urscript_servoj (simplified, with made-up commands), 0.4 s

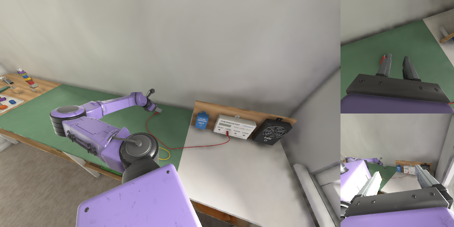R joints 151 114 70 136 136 71 -60, 313 -218 478, 25 97 -7, 97 -25 7, 94. L joints 85 137 74 104 102 37 -43, 263 694 90, 65 17 -74, 24 -97 0, 33. Torso joints 735. Base. Head 66 44. Camera 83 75 656, 29 66 -69, 91 -40 0
right: servoj([2.6358, 1.9813, 1.2189, 2.3663, 2.3819, 1.2385, -1.0559])
right: rq_move(0)
left: servoj([1.4889, 2.3855, 1.2900, 1.8232, 1.7782, 0.6495, -0.7553])
left: rq_move(165)
set_torso([0.735])
set_base([0.000, 0.000, 0.0000])
set_head([1.1540, 0.7650])

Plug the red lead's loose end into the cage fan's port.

right: servoj([2.6358, 1.9833, 1.2196, 2.3661, 2.3813, 1.2408, -1.0569])
left: servoj([1.7151, 2.2666, 1.1536, 1.4465, 1.9261, 0.8580, -1.2292])
set_base([0.000, 0.000, -0.0003])
